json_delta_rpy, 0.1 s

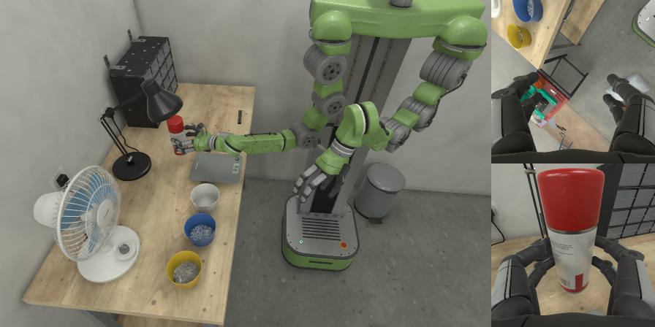R 142 -744 144, -27 -95 -16, -96 27 0, 58, tips 19 -37 146, 18 37 146, -18 36 146, -18 -37 146. L 487 -224 281, 25 -31 -92, -51 76 -40, 104, tips 18 59 146, 18 -60 146, -18 -60 146, -18 60 146. Camera 1029 -374 968, -68 -7 -73, -10 100 0

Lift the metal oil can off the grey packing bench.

{"right": {"position": {"x": 12.8, "y": 20.2, "z": 0.7}, "grip": 0.34}, "left": {"position": {"x": -5.3, "y": -5.5, "z": 0.6}, "rotation": {"roll": 0.6, "pitch": -2.0, "yaw": -3.4}, "grip": 0.83}}
